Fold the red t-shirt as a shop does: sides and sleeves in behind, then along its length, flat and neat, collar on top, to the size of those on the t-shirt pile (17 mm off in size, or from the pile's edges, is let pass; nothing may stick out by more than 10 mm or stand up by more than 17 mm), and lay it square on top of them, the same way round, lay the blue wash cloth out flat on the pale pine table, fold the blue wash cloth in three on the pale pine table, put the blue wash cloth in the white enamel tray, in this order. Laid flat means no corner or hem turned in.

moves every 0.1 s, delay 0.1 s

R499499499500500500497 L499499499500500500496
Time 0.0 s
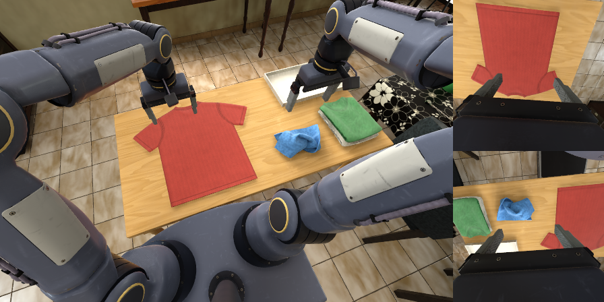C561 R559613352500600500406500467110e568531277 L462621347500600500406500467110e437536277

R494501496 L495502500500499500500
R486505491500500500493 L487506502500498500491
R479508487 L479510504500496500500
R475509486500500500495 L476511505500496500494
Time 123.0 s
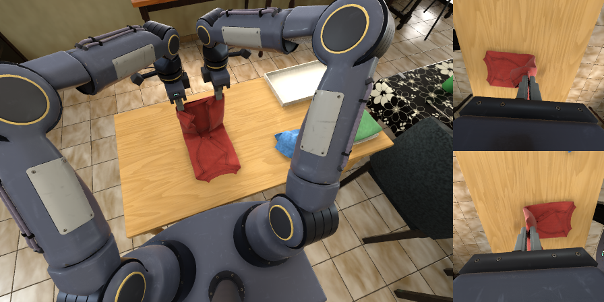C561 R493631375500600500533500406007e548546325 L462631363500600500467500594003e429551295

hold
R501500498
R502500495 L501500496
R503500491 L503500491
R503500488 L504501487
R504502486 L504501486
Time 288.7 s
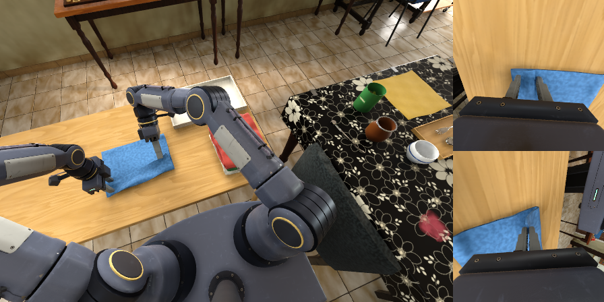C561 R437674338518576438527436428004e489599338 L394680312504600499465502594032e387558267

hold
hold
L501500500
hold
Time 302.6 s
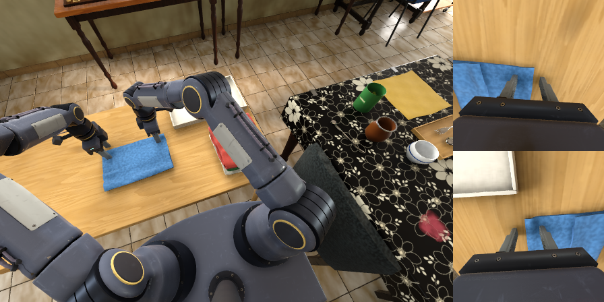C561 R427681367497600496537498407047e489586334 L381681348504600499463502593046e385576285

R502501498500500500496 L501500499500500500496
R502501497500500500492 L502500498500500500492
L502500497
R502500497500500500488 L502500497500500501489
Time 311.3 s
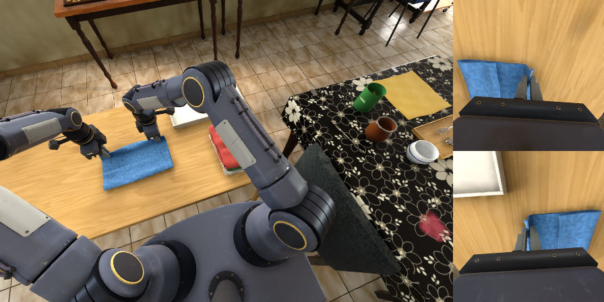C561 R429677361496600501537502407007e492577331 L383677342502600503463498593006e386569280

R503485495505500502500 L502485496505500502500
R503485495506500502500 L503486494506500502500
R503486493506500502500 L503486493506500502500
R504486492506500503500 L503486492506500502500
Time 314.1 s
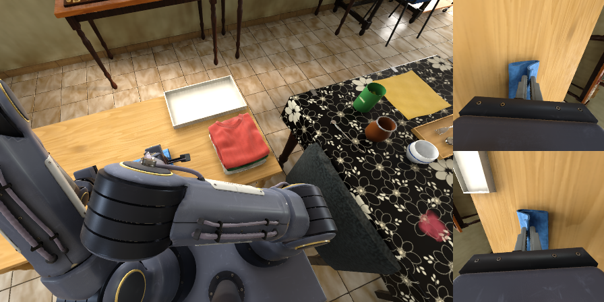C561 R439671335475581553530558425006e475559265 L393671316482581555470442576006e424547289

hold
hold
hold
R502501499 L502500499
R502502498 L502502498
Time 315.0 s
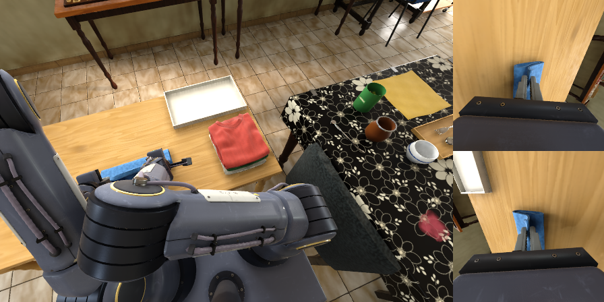C561 R440674333475581553530559425006e473563260 L394674314481581556470441575006e423551293

R501503497 L502503497
R501502498 L502502497
L501501498
R502500499
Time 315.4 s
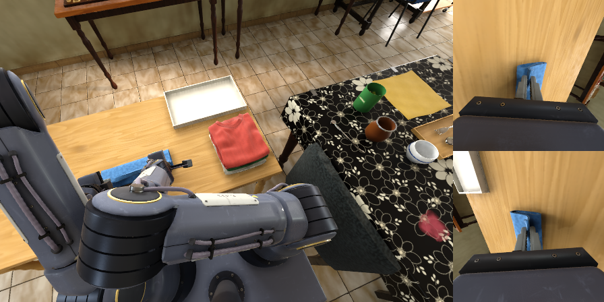C561 R440675333475581553530559425006e472564259 L394675313481581556470441575006e423552295

L501499500
hold
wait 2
R500498501500500500506 L501498501500500500506
R500498502500500500514 L500497502500500500514
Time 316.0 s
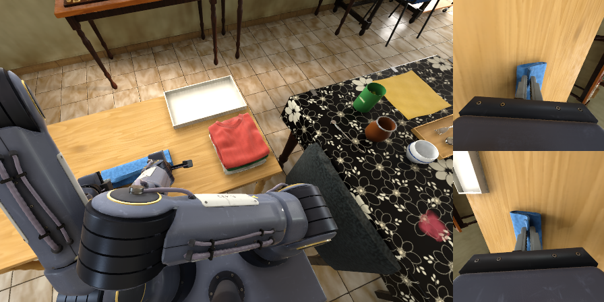C561 R440675333475581553530559425006e472564258 L394675314481581556470441575006e423552295

R500497503 L500497503
R499497502500500500520 L499497502500500500513
R499496502 L500497503
R500497502 L500497502
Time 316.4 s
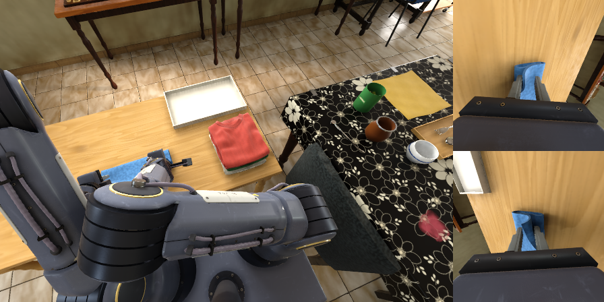C561 R440674334475581553530559425026e473563260 L393674315482581555470442575026e423551294

R502498499 L502497499
R503499495 L502498495
R503499493 L503499492
R504499492 L504499492
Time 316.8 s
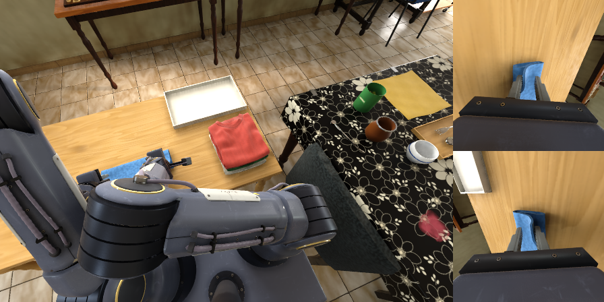C561 R440674333475581553530558425026e473562260 L394673315482581556470442575026e423550293

R504499492 L504499492
R504499491 L504499491
R504499491 L504498490
R504498490 L504497491
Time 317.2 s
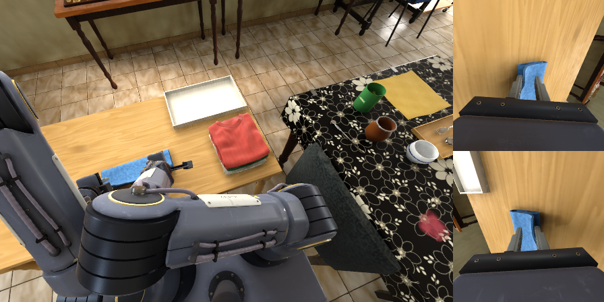C561 R441673330475581553530559425026e474562257 L395673311482581555470442575026e422550293

R505495490 L505495490
R505492489500500500503 L505493489500500500503
R505489490 L505489491
R504487493498501500505 L503487493498499499505e507484483
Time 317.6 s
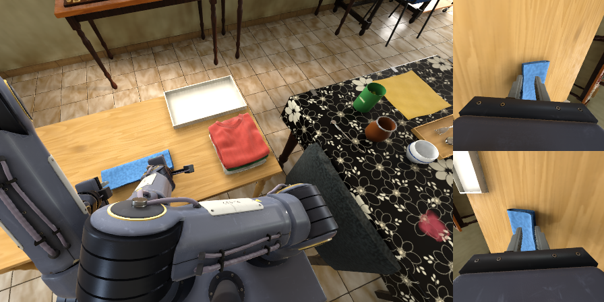C561 R442672326475581553530559425026e476561253 L396672307482581555470442575026e422549290

R503489496494504498500 L501488495494496498500e511479475
R503489499491507497507 L501489497491494496500e509477468
R503489500489508497500 L500489499490494495500e503478462
R503488501489508497500 L499489499490494495505e495481460
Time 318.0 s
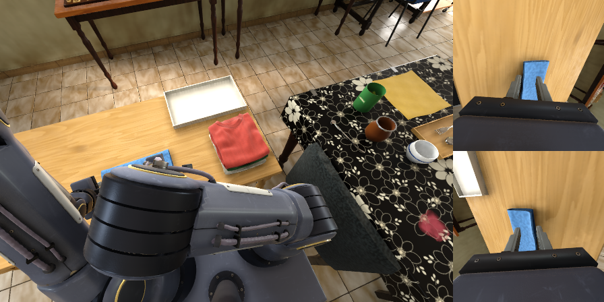C561 R443667325480585548527552419033e482551264 L397667305482585549464448578031e425541281

R503489502489508497500 L498490500490493496500e484486457
R502490503490508497504 L497490501490493496500e472493455
R502490504491507497500 L496490503491494497500e466499457
R502491505492506497500 L494489503492495498503e470503467
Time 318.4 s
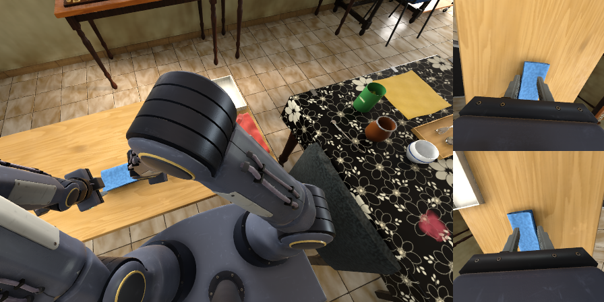C561 R444663325489592537519538410037e491544284 L396663305484592535454462580036e419535263

R502492506492505497500 L495491504492496497500e480504481
R501492508492505498503 L497491505493496496500e488504491
R501492508493505498500 L498492507494496497500e492504497
R501493507494505498500 L498492506494496498500
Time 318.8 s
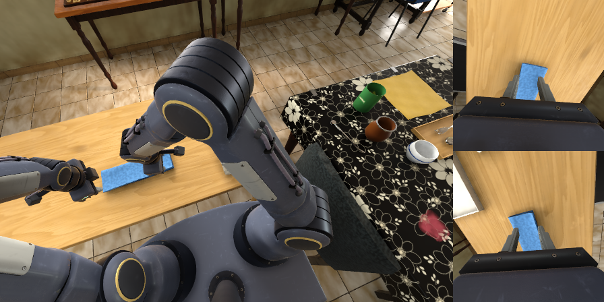C561 R444660328495596526513527405040e496544295 L393659307486596523447473581039e410536254

R500495504496503499500 L498495504496498498500
R500497502
hold
hold
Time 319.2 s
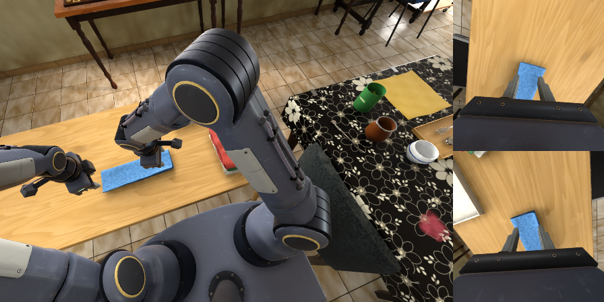C561 R444658330498598520509521403040e497544299 L392657309488598517444479580039e409537253

hold
R502500500
R501501500 L501499500500498500503
R500503502498498500500 L500499501499495499500
R499505505497496500504 L499498502499491499504
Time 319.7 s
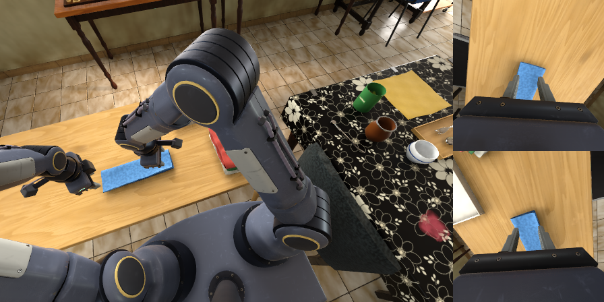C561 R444658331498598520510520403040e497545301 L392657310488598516441480578041e409537254

R499507507496495500500 L498498503499488499500
R498508506495494501507 L497498503498486498500
R497509507494493501500 L497498504498484498500
R497510508494492500503 L497498504498483498504
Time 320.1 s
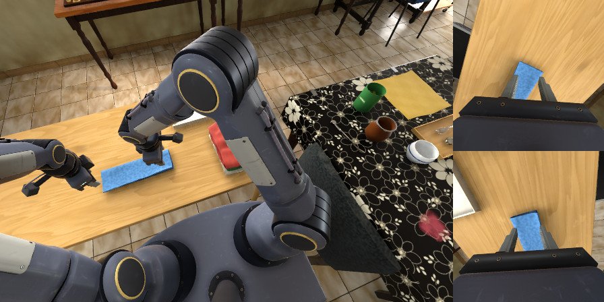C561 R443661333496599514517514403047e498547306 L390657311488599512429483568043e409537256

R498510508494493500500 L497498505498483498500
R498510507494493500503 L497498504499483498500
R498509507494493501500 L497498504499484498500
R498508507495493501500 L497498504499485498503
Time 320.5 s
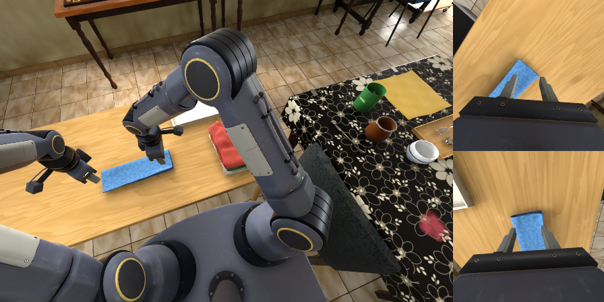C561 R441666336496600504528505404053e498552315 L389656313489599507414486548047e409538259

R499506506496495500500 L498499503498488498500
R499505504497496500500 L499499502499491499500
L500498501500495500500
R501500500499499501503 L501498500500498500500
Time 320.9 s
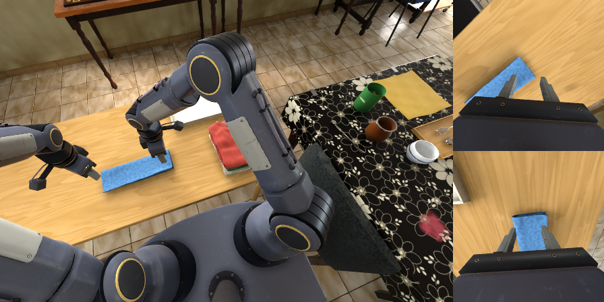C561 R440668339495600498535500406053e499557321 L388656314490599504407489534050e409539262

R501499500500500500500 L501499499
hold
hold
R501499499500500500503
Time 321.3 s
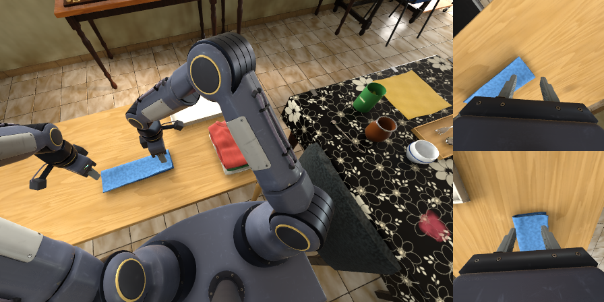C561 R440668339495600498535500406056e499557322 L387656314490599504406490534050e409539262

hold
hold
R502503498
R502507497
R503510497
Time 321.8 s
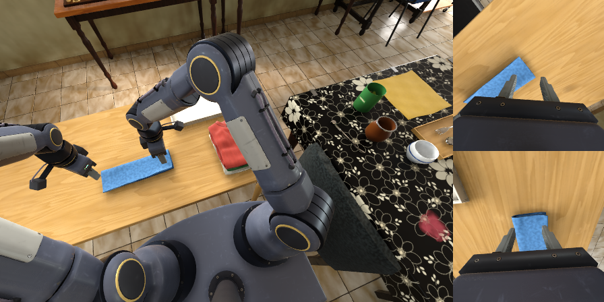C561 R441669338495600498535500406056e499557322 L387656314490599504406490534050e409539262

R503511497501500499503
R503512497
R501511497
R502510498
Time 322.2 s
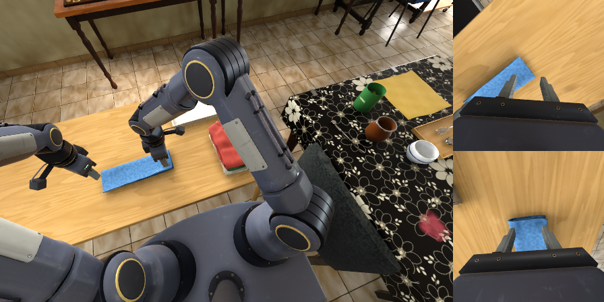C561 R441674337496600499535500406059e496559322 L387656314490599504406490534050e409539262

R502509498
R501508499500500500500
R501507499500500500497
R501505499500500500509
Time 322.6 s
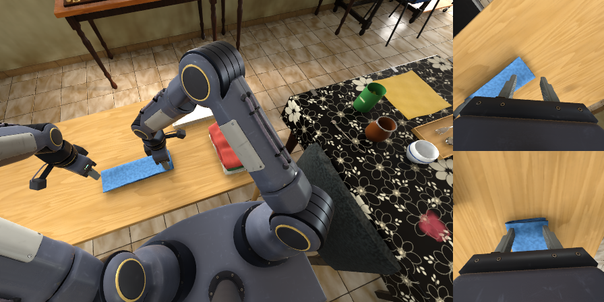C561 R441678337497600499535500406059e495562322 L387656314490599504406490534050e409539262

R502504499
hold
hold
R501501499
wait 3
R501497499 L501499500500497500500
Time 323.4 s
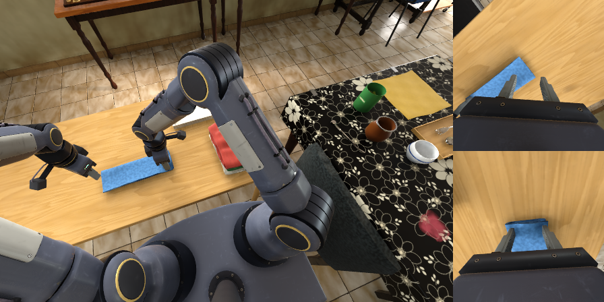C561 R441679337497600499535500406058e494562323 L387656314490599504406490534050e409539262

R501493499 L501500500500494499500
R501490499 L501501500500492499500
R501488500 L501501500500490499503
R501486500 L501501500500489498500
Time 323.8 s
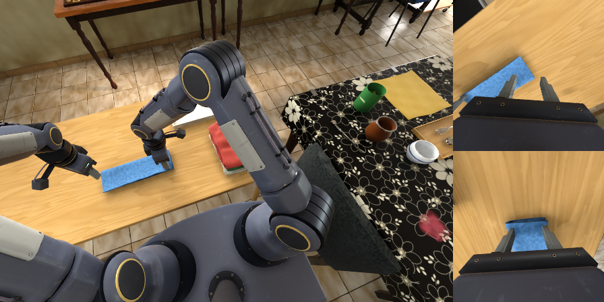C561 R441677337497600499535500406058e495561322 L387657314491600503404491525050e409539263

R501485500500501500500 L501502500500488498500
R501486499500507500500 L501502500500487498500
R502487499500513499497 L501502500500487498500
R502487500500517499500 L501502500500486498500
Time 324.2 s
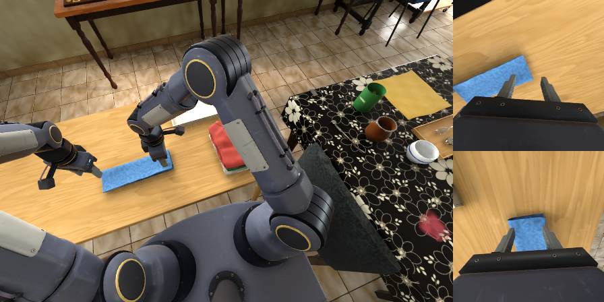C561 R441671337497600499529500404058e497558321 L387658315494600501401494508053e409540265

R503486500500518499500 L501502500500486498500
R503487499500518499500 L501502501500487499500
R504488500500517499500 L501502501500487499503
R504490499500517499500 L501502501501487498500
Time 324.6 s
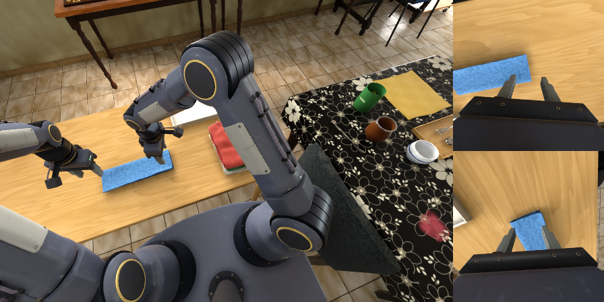C561 R442666337498600500503500400055e497554317 L387659315496600500401496488053e409541267

R505491500500516499500 L501502500501488498500
R504492499500515500500 L501501500500488498500
R504493500500514500497 L501501500500489499500
R504494500500512499500 L501501501500491499500
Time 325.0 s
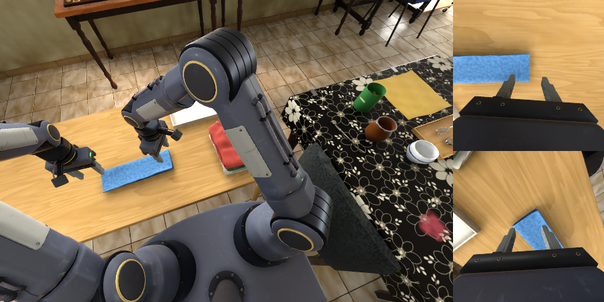C561 R443662337499600500481500402055e498552314 L387660315499600500404499471056e408542268

R503495500500510499500 L501501500500493499500
hold
R502499499
hold
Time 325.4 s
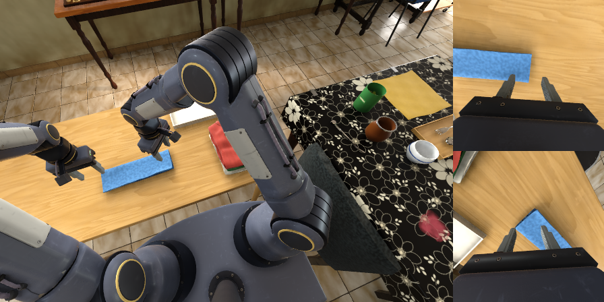C561 R444661337500600500470500405052e498551312 L387661315500600500407500463056e408542269

hold
hold
R501499500
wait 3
R501500500500504501500 L501500500
R501501500499508501500 L501500500501499499500
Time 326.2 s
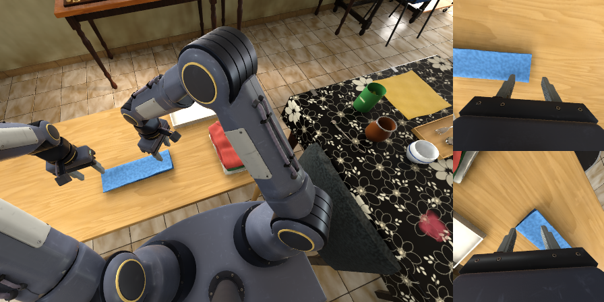C561 R444661337500600500470500405052e498550312 L387661315500600500407500463056e408542269

R501501500499511501500 L502501500501499498500
R500501500499512501500 L502501500501500498500
R500502500499514502500 L502502500
R500503501498515502500 L502503500501500498500
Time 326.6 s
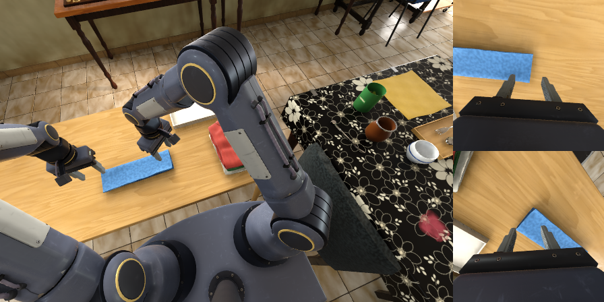C561 R444662337499600499457498410052e498551312 L387661316502600501407502462056e407543269

R501504501498516502500 L502504500501500498500
R500505501498516502500 L502504500501500497497
R500505501498517502500 L502504500
R500505501498518502500 L502505500501500498500
